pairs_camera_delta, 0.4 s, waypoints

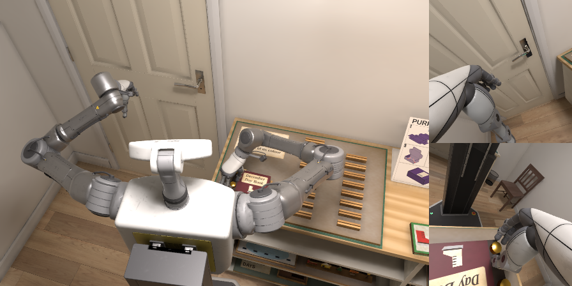R 80 168 1695, 6 62 78, -81 49 -32, 31, tips 15 27 134, 26 74 136, 7 74 135, -11 43 71. L -341 -159 1603, 6 63 78, -15 77 -61, 104, tips 9 10 133, 25 -112 135, 7 -113 135, -11 -113 131. Base. Camera 1523, -6 -63 -78

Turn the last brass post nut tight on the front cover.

R: position x=-2 y=+0 z=-1 rotation rx=-3.6 ry=-32.6 rz=-41.8 grip=+1 thumb thumb_x=+0 thumb_y=-1 thumb_z=+0 index index_x=+0 index_y=+0 index_z=+0 middle middle_x=+0 middle_y=+1 middle_z=+0 ring ring_x=+0 ring_y=+0 ring_z=+0 | L: position x=-1 y=+0 z=+0 | base forward=+0 left=+0 turn_left=+0.0
